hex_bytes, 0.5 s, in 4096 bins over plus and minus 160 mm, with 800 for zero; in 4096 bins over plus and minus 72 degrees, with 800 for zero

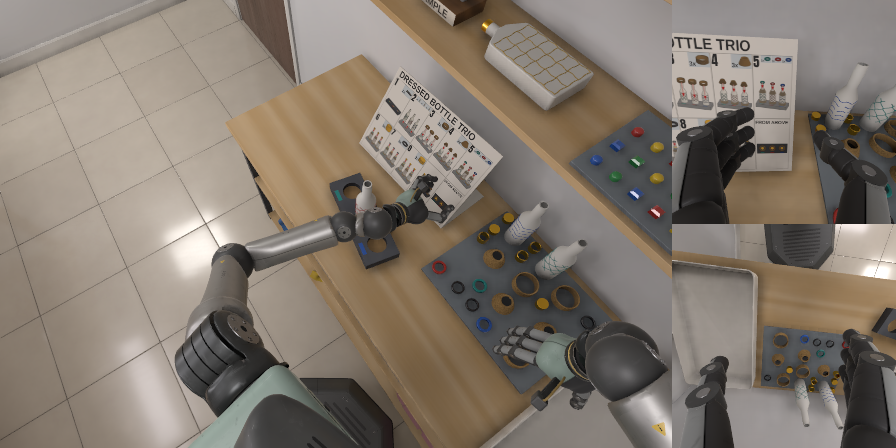R 349 770 71, 0 100 0, -70 0 72, 126, tips 0 -75 145, 23 74 147, 0 74 147, -23 74 147. L 256 950 534, 78 37 51, 54 2 -84, 68, tips 0 43 145, 23 -42 147, 0 -42 147, -23 -41 147. Base. Camera 1155, -2 90 43, 100 3 0

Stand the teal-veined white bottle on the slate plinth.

81A8117F48007FC8000008008008008008008008008008008008008008087F57DE8008008007698008008008008008008008008008008008008E776381D
